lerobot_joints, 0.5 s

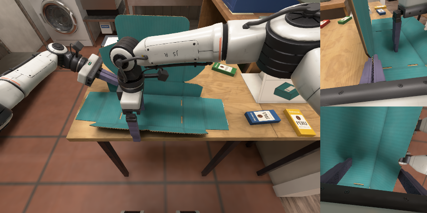R joints 96 -4 -107 75 -76 76 -14, 425 76 20, -7 0 -100, -100 2 7, 127. L joints 66 29 -62 38 125 -86 -93, 586 139 48, -8 -87 -49, -100 7 4, 2. Torso joints 300. Base. Head 0 52. Camera 144 0 463, 62 0 -78, 0 -100 0
{"right_j1.pos": 95.8, "right_j2.pos": -3.6, "right_j3.pos": -106.6, "right_j4.pos": 75.0, "right_j5.pos": -75.6, "right_j6.pos": 76.3, "right_j7.pos": -13.7, "right_grip.pos": 99, "left_j1.pos": 66.1, "left_j2.pos": 28.5, "left_j3.pos": -61.7, "left_j4.pos": 37.8, "left_j5.pos": 125.3, "left_j6.pos": -86.4, "left_j7.pos": -93.4, "left_grip.pos": 2, "t1.pos": 299.9, "forward.pos": 0.0, "left.pos": 0.0, "turn_left.pos": 0.0, "pan.pos": 0.0, "tilt.pos": 51.7}

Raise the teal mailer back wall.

{"right_j1.pos": 96.3, "right_j2.pos": -3.5, "right_j3.pos": -105.7, "right_j4.pos": 74.5, "right_j5.pos": -74.1, "right_j6.pos": 77.7, "right_j7.pos": -14.8, "right_grip.pos": 99, "left_j1.pos": 65.4, "left_j2.pos": 29.1, "left_j3.pos": -61.1, "left_j4.pos": 39.1, "left_j5.pos": 125.5, "left_j6.pos": -85.7, "left_j7.pos": -93.3, "left_grip.pos": 0, "t1.pos": 299.4, "forward.pos": 0.0, "left.pos": 0.0, "turn_left.pos": 0.0, "pan.pos": 0.0, "tilt.pos": 51.6}
